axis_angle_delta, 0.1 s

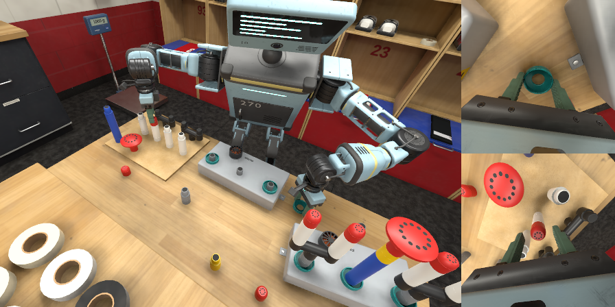R 271 -456 146, 0 1 -100, -89 -45 0, 57. L 458 225 18, 0 1 -100, -89 -45 -1, 55. Base. Camera 965 24 705, -71 -12 -70, -23 97 7

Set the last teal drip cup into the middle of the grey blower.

right position: 0.7 -1.9 4.3; rotation: -0.22 -0.14 0.97 0.1
left position: 0.2 -0.8 3.3; gripper: 4.9
base: 0.0 0.0 0.0
